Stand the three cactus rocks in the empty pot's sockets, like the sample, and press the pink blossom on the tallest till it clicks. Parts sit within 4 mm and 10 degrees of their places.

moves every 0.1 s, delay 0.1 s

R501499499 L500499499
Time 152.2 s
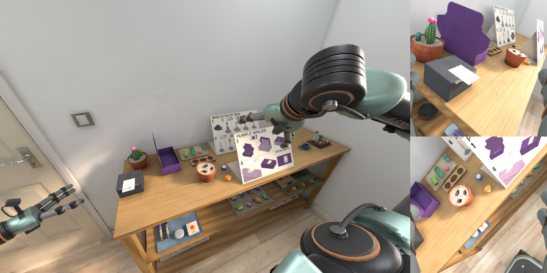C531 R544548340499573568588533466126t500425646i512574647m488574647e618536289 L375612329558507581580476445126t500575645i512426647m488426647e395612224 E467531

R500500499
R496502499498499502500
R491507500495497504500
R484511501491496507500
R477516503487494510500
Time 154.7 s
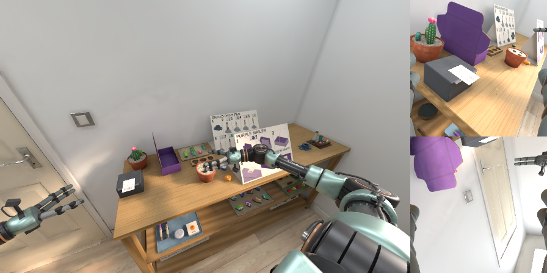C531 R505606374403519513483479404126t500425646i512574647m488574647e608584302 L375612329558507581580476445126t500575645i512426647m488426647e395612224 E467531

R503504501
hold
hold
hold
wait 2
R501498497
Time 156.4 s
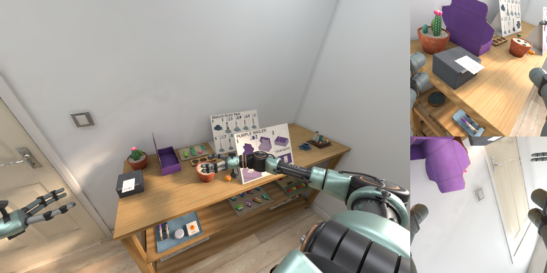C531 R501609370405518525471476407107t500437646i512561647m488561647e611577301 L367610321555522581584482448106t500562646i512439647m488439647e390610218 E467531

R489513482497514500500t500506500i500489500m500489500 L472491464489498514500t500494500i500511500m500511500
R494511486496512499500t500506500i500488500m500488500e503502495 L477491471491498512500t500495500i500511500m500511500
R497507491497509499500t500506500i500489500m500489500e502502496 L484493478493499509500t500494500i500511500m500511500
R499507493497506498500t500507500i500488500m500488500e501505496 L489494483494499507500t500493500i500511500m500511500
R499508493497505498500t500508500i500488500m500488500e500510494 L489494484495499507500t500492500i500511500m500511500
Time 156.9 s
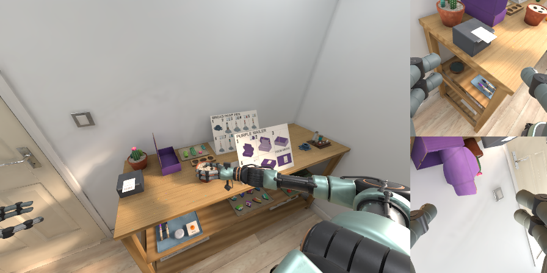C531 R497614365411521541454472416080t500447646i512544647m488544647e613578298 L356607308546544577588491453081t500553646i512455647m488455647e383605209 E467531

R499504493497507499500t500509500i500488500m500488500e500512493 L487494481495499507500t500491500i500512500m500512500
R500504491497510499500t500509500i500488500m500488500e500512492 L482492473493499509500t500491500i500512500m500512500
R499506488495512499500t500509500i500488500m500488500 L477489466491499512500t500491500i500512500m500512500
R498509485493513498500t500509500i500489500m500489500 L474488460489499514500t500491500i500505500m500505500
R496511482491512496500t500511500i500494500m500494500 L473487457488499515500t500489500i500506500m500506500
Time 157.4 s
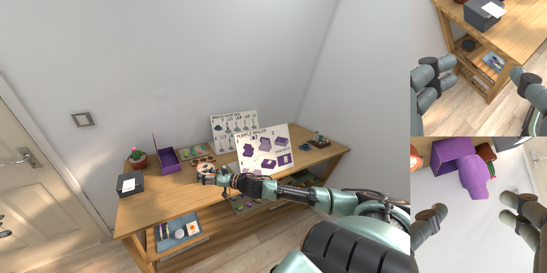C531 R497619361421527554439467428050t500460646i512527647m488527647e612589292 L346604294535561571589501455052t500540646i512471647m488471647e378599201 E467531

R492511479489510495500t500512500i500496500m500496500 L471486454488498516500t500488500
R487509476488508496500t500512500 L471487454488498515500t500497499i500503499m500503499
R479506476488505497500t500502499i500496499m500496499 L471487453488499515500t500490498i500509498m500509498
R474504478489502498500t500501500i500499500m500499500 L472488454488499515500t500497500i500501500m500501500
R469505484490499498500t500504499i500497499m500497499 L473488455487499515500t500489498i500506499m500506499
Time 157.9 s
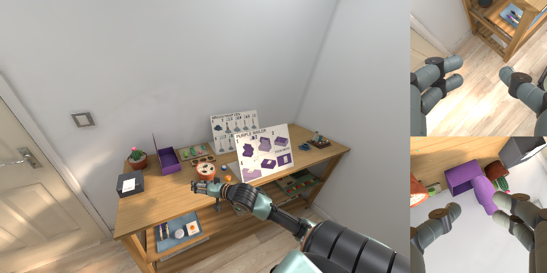C531 R488624351430543557429458444034t500471645i512522646m488522646e593620274 L330598271513581557588516456032t500528645i512478646m488478646e372588188 E467531

R467507490491498497500t500514497i500493498m500493498 L474489457487499514500t500499501i500497501m500497501
R467512496491498497500t500520494i500487496m500487496 L476489459488499513500
R468517499491499497500t500501500i500501500m500501500 L476489459488499513500
R473517500493499496500i500507502m500506502 L480490464490500512500t500501500
R481513500495500497500t500490504 L486491473492500509500
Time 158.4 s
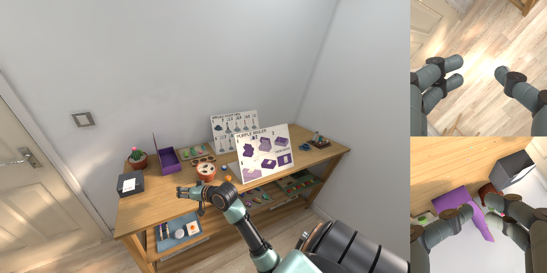C531 R472631348431554548428453448020t500481644i512518645m488518645e554636263 L317593249492592538584527453034t500526646i512476647m488476647e371579179 E467531

R490507500497500498500i500505501m500505501 L494494484495500505500
R498503500t500498501 L499496494
Rm500501500 L502498498499500501500
L502499500
hold
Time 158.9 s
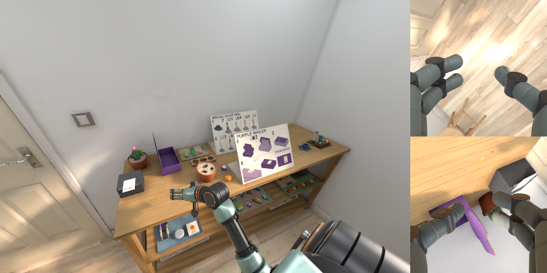C531 R469633348432557546427453450029t500476646i512523646m488522646e548637262 L314592245487593534582529451034t500526645i512475647m488475647e371578178 E467531

hold
hold
hold
R502500501 L504498500
R502500502 L504497499
R502500501
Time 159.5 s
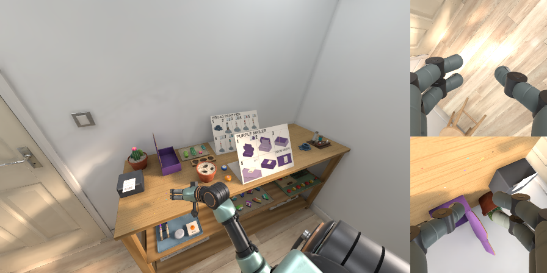C531 R469633348432557546427454450029t500476646i512523646m488522646e548637263 L315592245488593534583529451034t500526645i512475647m488475647e371578177 E467531

hold
hold
hold
L502499500 B500500496
B500500488
B500500478
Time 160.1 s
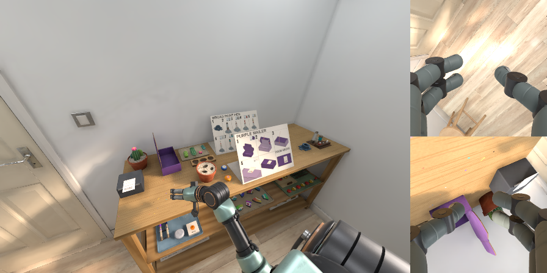C531 R469633348432557546427454450029t500476646i512523646m488522646e549637263 L315592245488593534583529451034t500526645i512475647m488475647e371578178 E467531

B500500467
B500500457
B500500448
B500500440
B500500433
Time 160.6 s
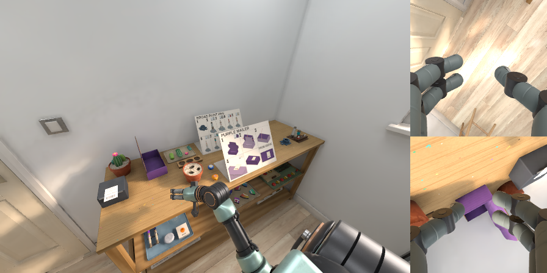C531 R469633348432557546427453450029t500476646i512523646m488522646e550637262 L315592245488593534583529451034t500526645i512475647m488475647e370578181 E467531

R502499500 B500500427
B500500421
B501500417
B501500416
B500500415
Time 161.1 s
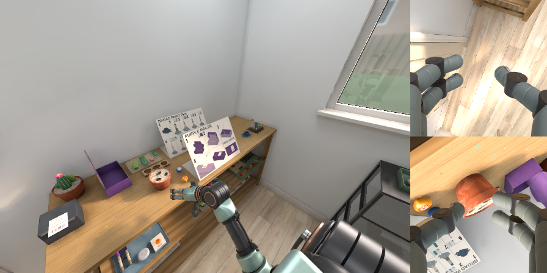C531 R469633349432557546427453450029t500476646i512523646m488522646e550637262 L315592245488593534583529451034t500526645i512475647m488475647e370578182 E467531

B500500417
B500500418
B500500421
B500500425
B500500430
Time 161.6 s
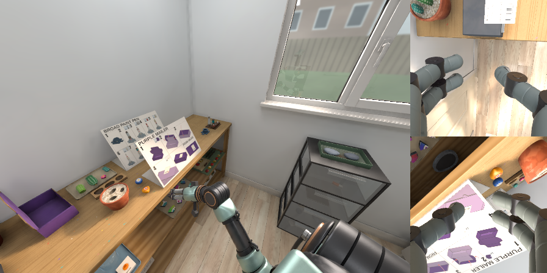C531 R469633348432557546427453450029t500476646i512523646m488522646e550637262 L315592245488593534583529451034t500526645i512475647m488475647e370578181 E467531

B500500437
B500500445
B500500454
B500500464
B500500473
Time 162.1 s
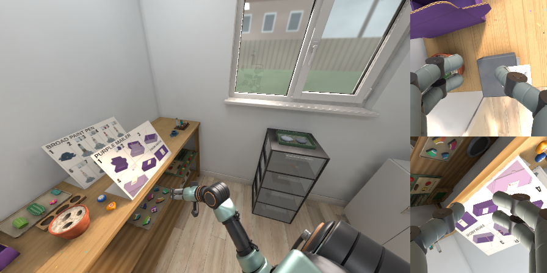C531 R469633348432557546427453450029t500476646i512523646m488522646e549637262 L315592245488593534583529451034t500526645i512475647m488475647e370578179 E467531

B501500484
B502501492
B506504490
B515509478
B526515462
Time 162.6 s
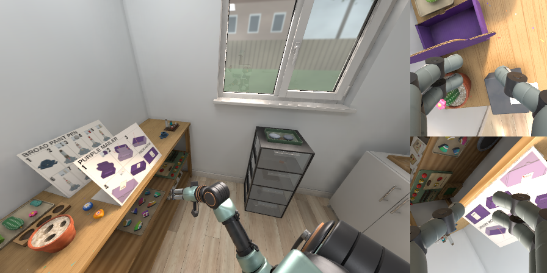C531 R469633349432556546427453450029t500476646i512523646m488522646e547637264 L314591245487593534582529451034t500526645i512475647m488475647e368578180 E467531

B536520448
B543524437
B548526430
B553528424
B553528423
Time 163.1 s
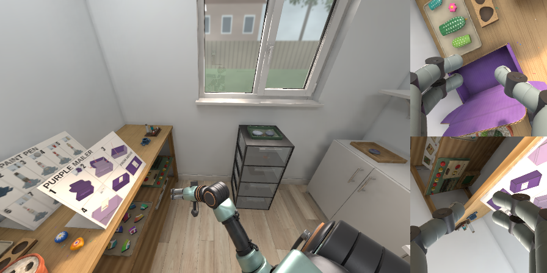C531 R469633349432557546427454450029t500476646i512523646m488522646e547637264 L315592245488593534583529451034t500526645i512475647m488475647e367578183 E467531

B552527423
B548525429
B544523436
B537520446
B527516458
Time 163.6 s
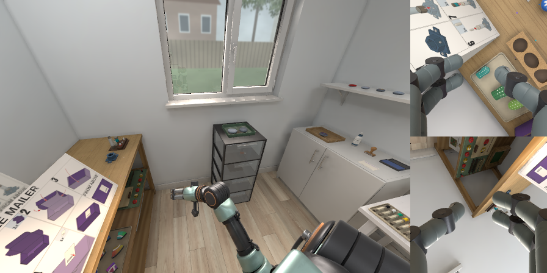C531 R469633348432557546427453450029t500476646i512523646m488522646e549637263 L315592245488593534583529451034t500526645i512475647m488475647e369577180 E467531

B517510474
B507505488
hold
hold
hold
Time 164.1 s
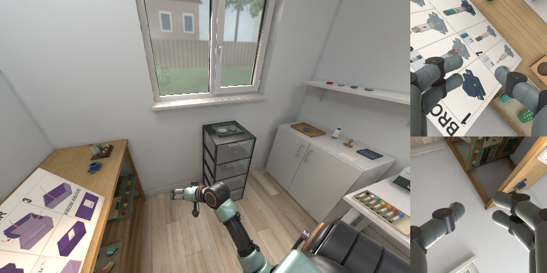C531 R469633348432557546427453450029t500476646i512523646m488522646e549637263 L315591245488593534582529451034t500526645i512475647m488475647e371577176 E467531

hold
hold
hold
hold
hold
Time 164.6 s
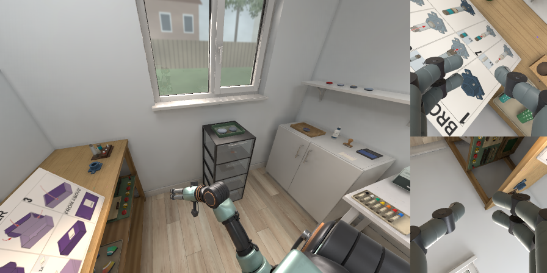C531 R469633348432557546427454450029t500476646i512523646m488522646e549637263 L315592245488593534583529451034t500526645i512475647m488475647e371578177 E467531

hold
hold
E506501
E524502
E553505
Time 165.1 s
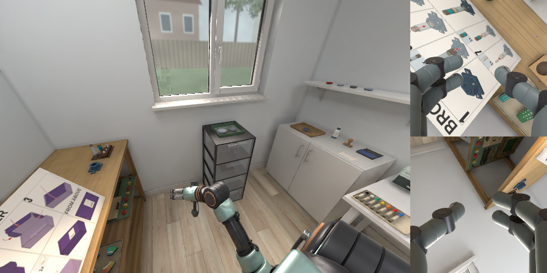C531 R470633349432557547427454450029t500476646i512523646m488522646e549637263 L315592247488593534582529451034t500526645i512475647m488475647e370578179 E468531

E586508
E616511
E641513
E657514
E667515
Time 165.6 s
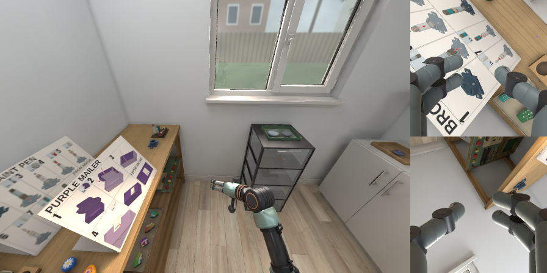C534 R535632347464557574412453492029t500476646i512523646m488522646e562635233 L349590334506593536548529417034t500526645i512475647m488475647e365576247 E497533

E666515
E656515
E636513
E610511
E577507
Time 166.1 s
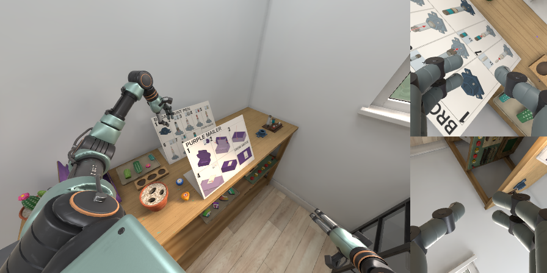C538 R613630283529557577434453559029t500476646i512523646m488522646e549633185 L475588408530593520473529408034t500526645i512475647m488475647e423574337 E543538

hold
hold
hold
hold
hold
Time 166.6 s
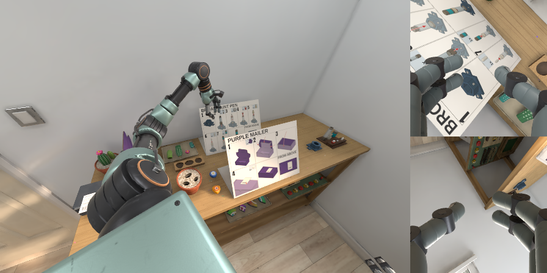C539 R622629259544557570447453571029t500476646i512523646m488522646e540633176 L513588409534593514454529416034t500526645i512475647m488475647e447574351 E555539

hold
hold
L499507494499502502500
L497517489498505504500
L495530481496509507500
L492539476495511509500
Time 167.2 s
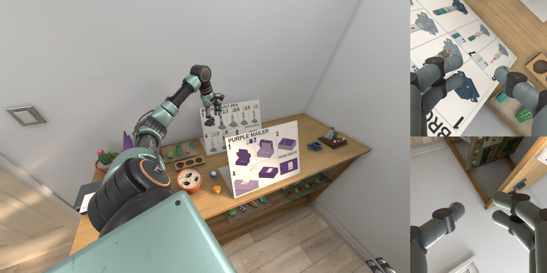C539 R622630259544557570447453571029t500476646i512523646m488522646e540633176 L512595406529595509448524418034t500526645i512475647m488475647e445575350 E555539

L488544472494513510500
L485545471493514510500
L481543472492514510500
L477544472492515511500
L472541475492515511500
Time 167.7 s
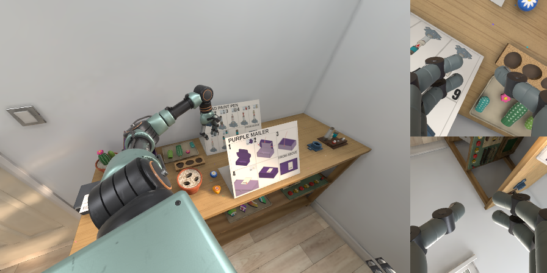C539 R622629259544557570447453571029t500476646i512523646m488522646e540633176 L504619391511599492426503432034t500526645i512475647m488475647e438578346 E555539

L468536480492515510500
L462533487492516510500
L458529497493516509500
L456523513496515507500
L459515527500512504500
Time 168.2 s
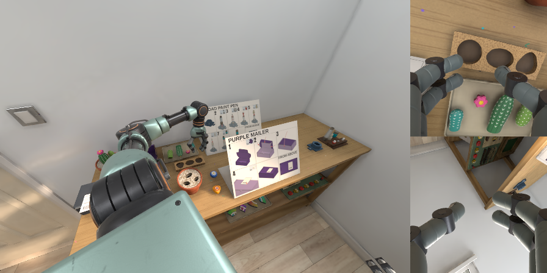C539 R622629259544557570447453571029t500476646i512523646m488522646e540633176 L484635389491598480412483455034t500526645i512475647m488475647e433578344 E555539

L466507538503509500500
L476501541506507498500
L486498536507504497500
L494498524506502498500
L498498512
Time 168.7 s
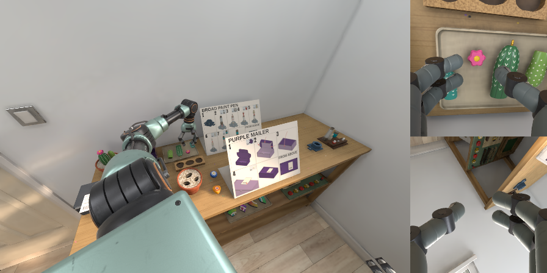C539 R622629259544557570447454571029t500476646i512523646m488522646e540633176 L473637407492599488407488464034t500526645i512475647m488475647e438580345 E555539

L499498503
hold
hold
L501499504502500499500
L502501512504500497500
L505502521505499496500
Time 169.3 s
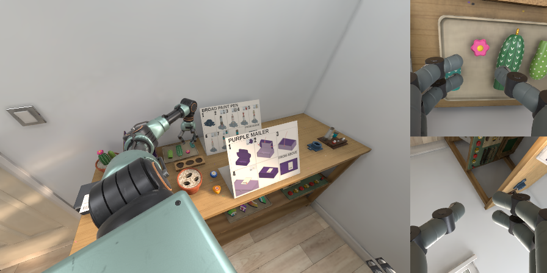C539 R622629259544557570447454571029t500476646i512523646m488522646e540633176 L473637410493599490407490464034t500526645i512475647m488475647e439581345 E555539

L507504527507500495500
L508509525507500495500
L506514519506501497500
L504516510
L501513502
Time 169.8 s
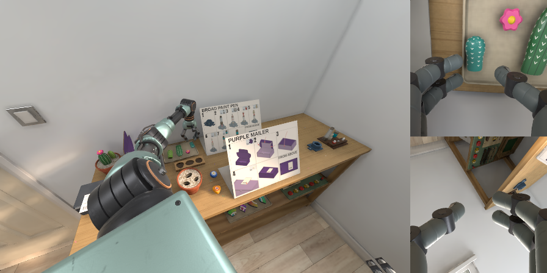C539 R622629259544557570447453571029t500476646i512523646m488522646e540633176 L476643422500600500407500464034t500526645i512475647m488475647e450586347 E555539

L499507499
hold
hold
L500498498
L500499498
L500503498
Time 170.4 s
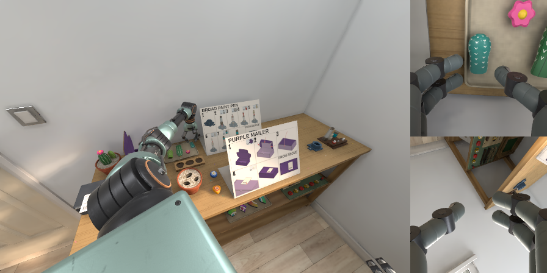C539 R622629259544557570447453571029t500476646i512523646m488522646e540633176 L477646422500600500407500464034t500526645i512475647m488475647e450587346 E555539

L500508499
L500512499
L500513499
L498509497
L496503497
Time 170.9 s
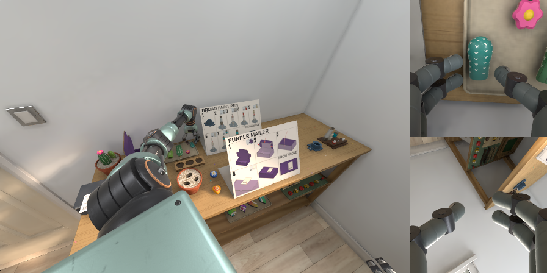C539 R622630259544557570447454571029t500476646i512523646m488522646e540633176 L477651422500600500407500464034t500526645i512475647m488475647e452589346 E555539

L493500496
L493500496
L493501496
L493502496
L492503495
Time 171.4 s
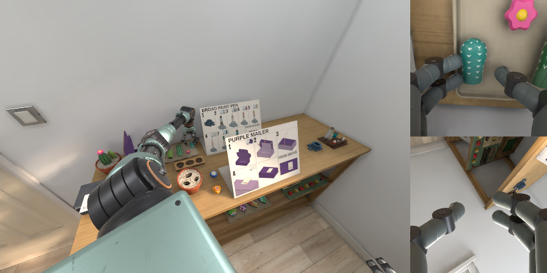C539 R622629259544557570447453571029t500476646i512523646m488522646e540633176 L474652421500600501407500464035t500526645i512474647m488475647e448588345 E555539

L494502496
L496501497
hold
hold
L500498499
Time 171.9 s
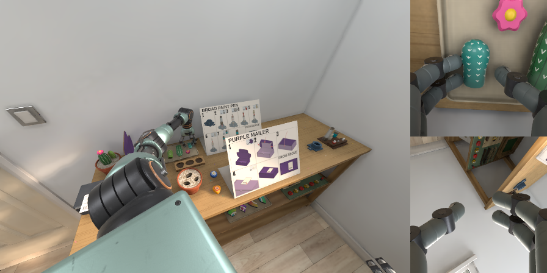C539 R622629259544557570447453571029t500476646i512523646m488522646e540633176 L472654420500600500407500464034t500526645i512475647m488475647e446588345 E555539

hold
hold
hold
L501499498
L502499498500501500500
hold
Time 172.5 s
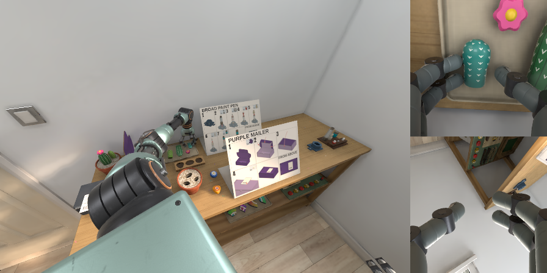C539 R622629259544557570447453571029t500476646i512523646m488522646e540633176 L472654420500600500407500464034t500526645i512475647m488475647e447588345 E555539

hold
hold
Lt500495500i500505500m500505500
hold
Lt500495500i500505500m500505500
Lt500495500i500506500m500505500
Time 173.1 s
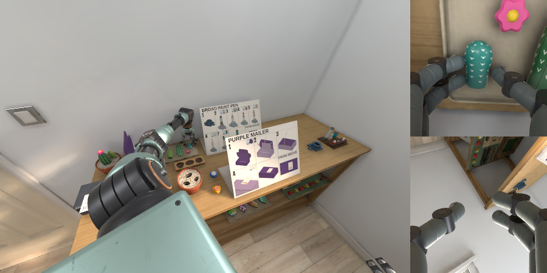C539 R622629259544557570447453571029t500476646i512523646m488522646e540633176 L472654420500600500406500465025t500522645i512479647m488479647e447588345 E555539

Lt500495500i500506500m500505500
Lt500499500i500506500m500506500
Lt500494498i500505498m500505498
Lt500483493i500513495m500513495
Lt500472486i500520491m500520491
Lt500471485i500522490m500521490
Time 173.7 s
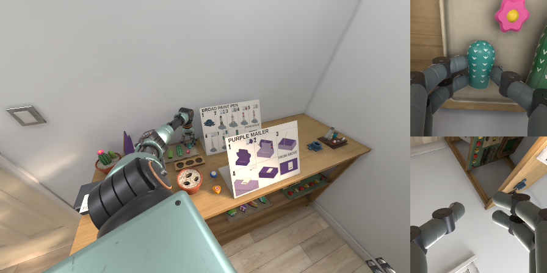C539 R622630259544557570447453571029t500476646i512523646m488522646e540633176 L472654420500600500406500465019t500519645i512482647m488483647e447588345 E555539

Li500523490m500523490
Lm500524489
Lt500474487i500524489
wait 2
R501500499501502502500 L500491499
R502500500502504506500 L500483497499501500500
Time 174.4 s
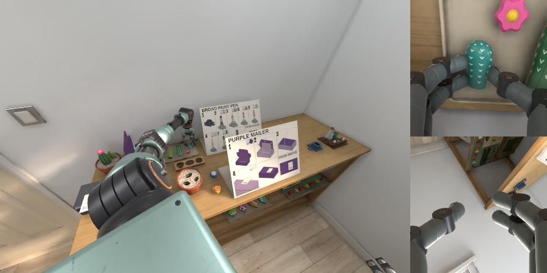C539 R622629259544557570447453571029t500476646i512523646m488522646e540633176 L472654420500600500406500465017t500516644i512482647m488483647e446588345 E555539

R504500501503506510500 L499473490498502501500
R506500501504508512500 L499469481496503502500
R507501501504510514500 L502471467492506504500
R507502501504511515500 L507478456490508505500
R508501502504512515500 L514482452489508505500
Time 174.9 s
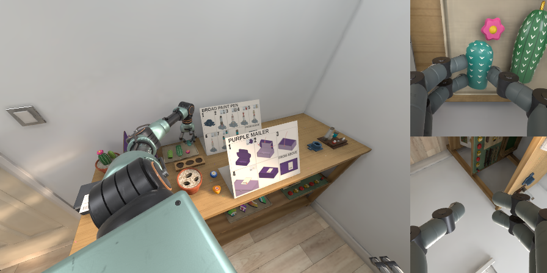C539 R625630260541561567468441574029t500476646i512523646m488522646e545633179 L473642411496600492405494471017t500516644i512482647m488483647e437581344 E555539

R507501502504512515500 L520482454491507503500
R507501502505512515500 L528480462494505499500
R507501502505512515500 L535479472498502495500
R507501502504512514500 L542478486502498492500
R507501502504512514500 L545478498505495489500
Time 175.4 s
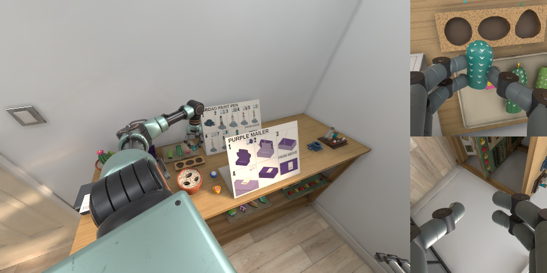C539 R629631262538567564501430572029t500476646i512523646m488522646e551632184 L486632392494599484402491480017t500516644i512482647m488483647e435579344 E555539

R506502503504513514500 L546479508507492487500
R506501503504513514500 L544480513509491487500t500475488
R505501503503513514500 L543481516509490487500
R505501502503513514500 L542482516509489488500
R505501503504513514500 L543482517509488488500
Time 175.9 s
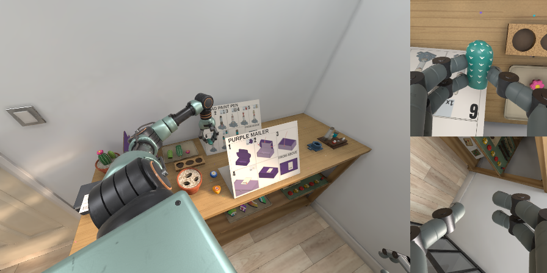C539 R632633263535572560534431563029t500476646i512523646m488522646e555630189 L509623398517599498407515467017t500516644i512482647m488483647e446586346 E555539

R506501503504513513500 L543482516509488489500
R505501503503513512500 L541484514508489490500
R504501503503512512500 L539485511507489491500
R503501502503509509500 L530488508505491493500
R502500501502506506500 L520491505504494495500
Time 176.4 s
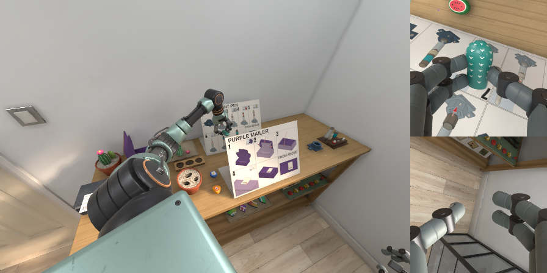C539 R634634266532576557562438548029t500476646i512523646m488522646e559628193 L531615406533593516420536452017t500516644i512482647m488483647e461592346 E555539

R501500499501504503500 L509495501502497498500
L502497499
R499499499500500500500
R499499499
L500498498
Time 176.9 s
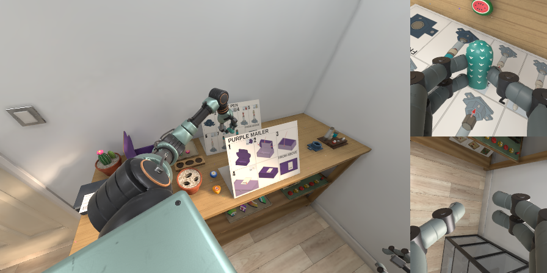C539 R635634266531577556566440545029t500476646i512523646m488522646e559628193 L535614408534592519423539450017t500516644i512482647m488483647e463593345 E555539

R500496498 L500495498
R500491498e501491501 L500490498e502492500
R500484499e501484501 L499484498e501485499
R500479499e501478501 L499478498e501480499
R499475498e502478502 L499474498t500476489m500525488e503479500
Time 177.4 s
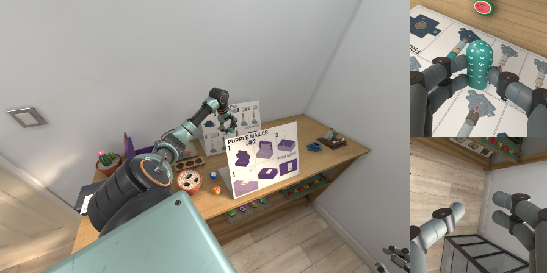C539 R635634266531577556566440545029t500476646i512523646m488522646e559627193 L535613407534592519423539450017t500516644i512482647m488483647e463591345 E555539

R500473498e503477502 L500472499e503478501
R500473499e503477502 L500473499e503477501
R500476499e501477501 L500476498e502478500
R500477498e501477501 L500476498e502478500
R499478498e501478501 L499476498e502479500
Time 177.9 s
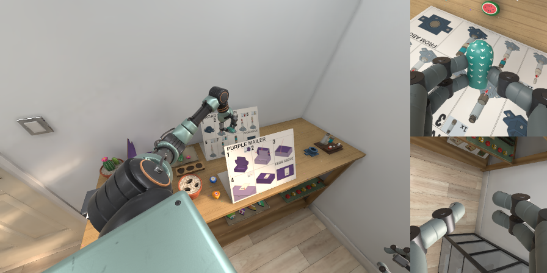C539 R635632266531577556566440545029t500476646i512523646m488522646e560626194 L535612407534592519423539450017t500517644i512482647m488483647e463591346 E555539

R499479498e501479501 L499478498e502480500
R500480499e500479501 L499479498e501480499
R500479499e501478501 L500479499e502480499
R500477498e501478501 L500476499e502479500
R499477498e501478501 L500476498e502479500
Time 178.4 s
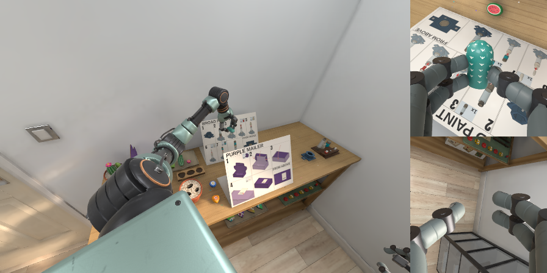C539 R635632266531577556566440545029t500476646i512523646m488522646e560627194 L535612408534592519423539450017t500517644i512482647m488483646e463591346 E555539

R500478498e501478501 L499477498e502479500
R500479498e500478501 L499479498e501480499
R500477499e501478501 L499477498e502479500
R499478499e500478501 L500477498e502479500
R499478499e500478501 L500476498e502479500
